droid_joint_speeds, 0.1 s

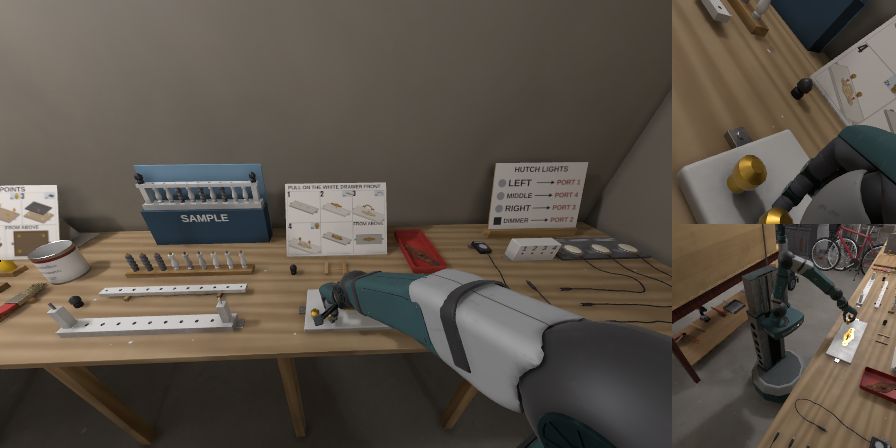R joints -36 5 124 14 0, 438 292 892, 0 0 -100, 81 59 0, 10, tips 15 29 124, 15 65 125, 6 44 67. Torso joints 476. Base. Head 12 31. Camera 28 191 1451, 84 17 -52, 20 -98 0

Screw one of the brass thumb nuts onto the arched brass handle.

[0.06, -0.10, -0.17, 0.28, -0.05, 1.00, 0.000, 0.000, 0.000, 0.000, 0.000, 0.000, 0.000, 0.000, -0.014, 0.000, 0.000, 0.000, 0.00, 0.00, 0.00]
